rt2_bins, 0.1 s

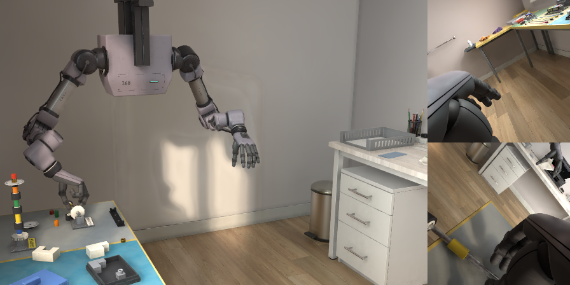R 404 -353 792, 17 2 -99, -9 100 0, 19, tips 15 30 124, 22 64 125, 5 64 125, -11 39 66, -27 37 59. L 403 307 861, 21 -17 -96, -97 4 -22, 96, tips 15 12 123, 26 -105 124, 5 -106 125, -16 -106 122, -40 -102 103. Base. Camera 2037 -574 1379, -88 41 -22, 42 91 0

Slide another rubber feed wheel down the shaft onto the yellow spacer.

0 129 128 126 128 128 128 227 128 129 128 128 128 128 128 128 128 128 128 128 128 128 128 128 128 128 128 128 128 0 128 128 128 128 128 128 128 128 128 128 128 128 128 128 128 128 128 128
